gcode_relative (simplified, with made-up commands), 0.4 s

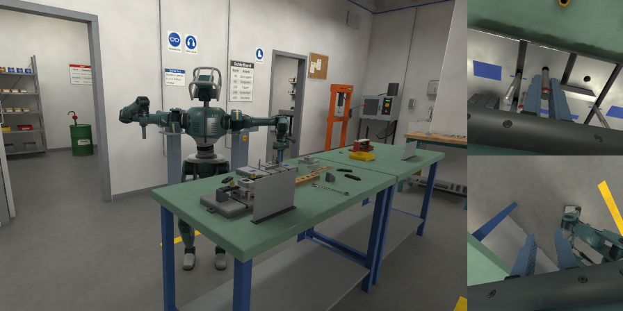R 317 -362 223, 0 0 -100, -97 -24 0, 26. L 328 483 94, 0 0 -100, 62 -79 0, 11. Base. Camera 1966 80 502, -97 6 -23, 6 100 3

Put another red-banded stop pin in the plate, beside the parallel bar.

T2 G91 G1 X0.0 Y-0.3 Z-7.8 A0.0 B0.0 C-0.4 S0.0
